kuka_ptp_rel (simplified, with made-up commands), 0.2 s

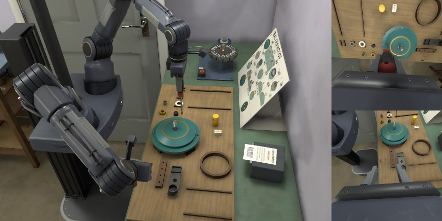R joints 50 26 9 78 15 93 -132, 389 -419 212, 1 71 -71, 100 -2 0, 50. L joints -32 42 6 76 -21 76 42, 471 -35 240, 0 0 -100, -3 -100 0, 33. Torso joints 530. Base. Camera 605 -986 958, -15 74 -66, 99 15 -6

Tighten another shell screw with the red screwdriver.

L: PTP_REL {A1 -2.96, A2 -2.05, A3 -5.24, A4 3.56, A5 3.03, A6 -2.30, A7 21.05}
L: GRIP(0.0)
